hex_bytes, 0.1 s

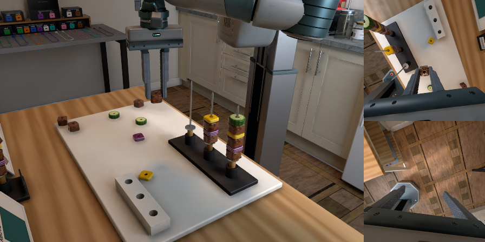R -214 202 1632, 0 100 0, -8 0 100, 128. L -63 302 745, 0 100 0, -96 0 -29, 30. Base. Camera 496, 1 46 89, 100 -1 0

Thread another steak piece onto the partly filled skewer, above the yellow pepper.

8008008008008008000008AA7397788067F5784C98800800800
